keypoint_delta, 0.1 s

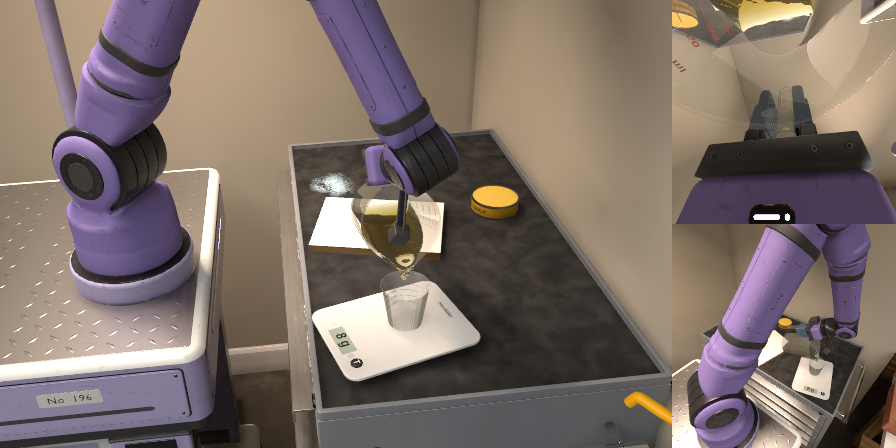R 61 475 939, -15 48 86, -98 1 -18, 22. Camera 714, -2 52 85, 100 4 0

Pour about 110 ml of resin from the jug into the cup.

R502500491477489501520489509
